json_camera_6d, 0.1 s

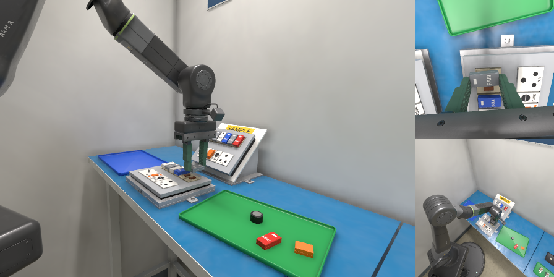R -34 72 586, -3 98 17, -73 9 -67, 41. Camera 248, 4 -98 -17
{"arm": {"position": [-0.034, 0.072, 0.586], "rotation": [0.679, 0.147, -0.720, -0.734, 0.093, -0.673], "gripper": 0.041}}

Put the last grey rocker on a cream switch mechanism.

{"arm": {"position": [-0.057, 0.076, 0.605], "rotation": [0.649, 0.152, -0.746, -0.760, 0.086, -0.644], "gripper": 0.031}}
